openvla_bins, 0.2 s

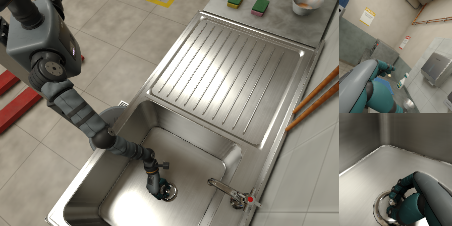R -13 378 1025, 57 51 64, -36 86 -36, 16, tips 15 28 124, 24 60 125, 7 59 124, -10 43 56, -21 41 51. L -151 -641 766, 97 23 -2, -23 97 -12, 96, tips 15 12 123, 21 -106 124, 4 -106 125, -13 -107 122, -28 -104 102. Camera 1107, -9 -42 -90

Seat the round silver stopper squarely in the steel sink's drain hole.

128 128 127 128 128 128 50 128 127 128 128 129 128 128 130 129 128 128 128 128 128 128 128 128 128 128 128 128 255 128 128 128 128 128 128 128 128 128 128 128 128 128 128 128
